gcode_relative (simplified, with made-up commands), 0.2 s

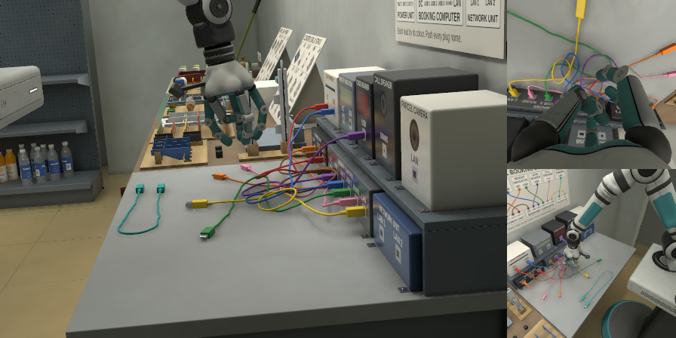R 538 186 126, 15 -2 -99, 69 71 9, 46, tips 0 28 101, 23 -7 147, 19 26 147, -19 26 147, -23 -8 146. Base. Camera 515 -1166 379, 3 97 -23, 100 -5 -7

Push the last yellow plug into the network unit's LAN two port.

G91 G1 X-17.2 Y-18.1 Z-13.4 A2.1 B2.8 C-16.0 S46.0
